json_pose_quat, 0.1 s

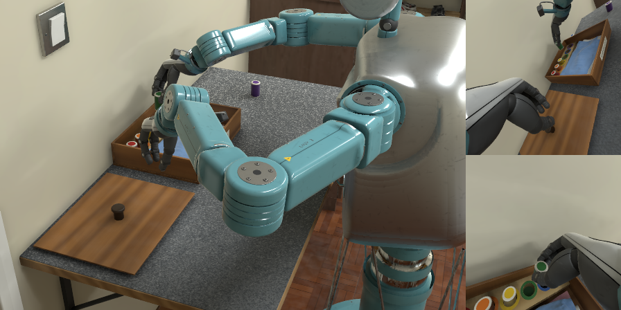R 685 -71 121, 37 34 -86, 71 -71 3, 21, tips 15 29 125, 21 65 125, 3 66 126. L 513 264 153, 10 0 -99, -85 51 -9, 18, tips 15 -31 124, 21 -64 125, 4 -64 125. Base. Camera -25 1221 845, 31 -79 -53, -93 -37 1
{"right": {"position": [0.685, -0.071, 0.121], "rotation": [0.087, -0.891, -0.372, -0.247], "gripper": 0.021, "thumb": [0.015, 0.029, 0.125], "index": [0.021, 0.065, 0.125], "middle": [0.003, 0.066, 0.126]}, "left": {"position": [0.513, 0.264, 0.153], "rotation": [0.046, -0.493, 0.869, -0.025], "gripper": 0.018, "thumb": [0.015, -0.031, 0.124], "index": [0.021, -0.064, 0.125], "middle": [0.004, -0.064, 0.125]}, "base": [0.000, 0.000, 0.000]}

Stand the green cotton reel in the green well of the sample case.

{"right": {"position": [0.689, -0.056, 0.108], "rotation": [0.082, -0.890, -0.373, -0.249], "gripper": 0.006, "thumb": [0.014, 0.039, 0.123], "index": [0.021, 0.060, 0.124], "middle": [0.004, 0.062, 0.124]}, "left": {"gripper": 0.019, "thumb": [0.015, -0.030, 0.124], "index": [0.021, -0.064, 0.126]}}
